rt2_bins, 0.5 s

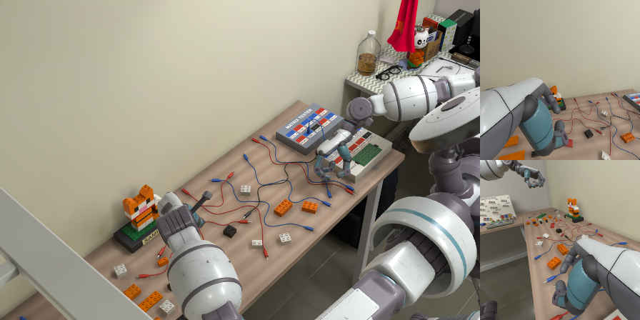R 538 -158 70, -47 38 -80, 63 78 -1, 7, tips 24 39 134, 27 79 135, 9 54 93. L 638 398 278, 0 -58 -82, -100 0 0, 8, tips 25 -38 133, 26 -78 135, 9 -54 93. Camera -244 1157 1560, 50 -54 -68, -74 -67 -1

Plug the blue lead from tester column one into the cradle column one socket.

0 126 130 98 135 132 132 239 128 128 128 128 128 128 128 128 128 128 128 128 128 128 128 237 128 128 128 128 128 128 128 128 128
